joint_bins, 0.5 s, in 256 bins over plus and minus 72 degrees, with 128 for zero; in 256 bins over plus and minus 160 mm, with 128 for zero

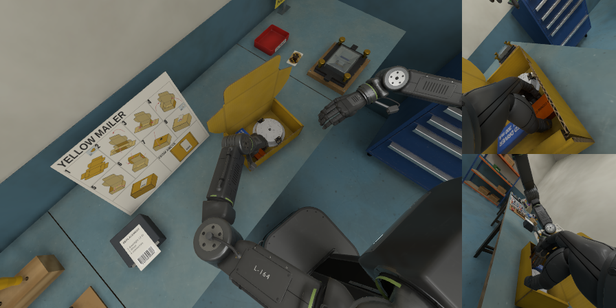R joints 11 66 -23 118 116 -50 -62, 399 -177 166, 9 43 -90, 19 88 44, 50, tips 12 8 104, 18 70 105, 3 71 105, -10 70 103, -23 73 92. L joints 59 27 -83 76 95 -51 -53, 509 25 18, 0 0 -100, -1 100 0, 35, tips 12 -14 105, 18 -62 105, 3 -61 105, -10 -61 102, -22 -57 92. Torso joints 734. Base. Camera 298 289 800, 32 -21 -93, -60 -80 -3

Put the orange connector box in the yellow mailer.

128 128 128 128 128 128 128 156 128 128 128 128 128 128 128 128 128 128 128 128 128 128 128 128 128 128 128 128 128 128 128 128 143 130 128 118 130 128 121 129 128 124 129 129 125 128 128 128 128 128
